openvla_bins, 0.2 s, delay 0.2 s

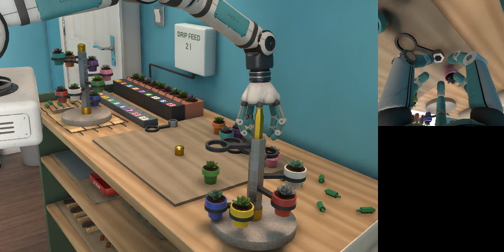R 204 24 1222, 6 98 19, 39 15 -91, 54, tips 0 -35 147, 33 -11 147, 21 29 146, -20 28 147, -33 -11 147. Camera 504, 0 -94 -33

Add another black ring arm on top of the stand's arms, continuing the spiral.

128 141 133 128 128 128 87 128 128 128 128 128 128 128 128 128 128 128 128 128 128 128
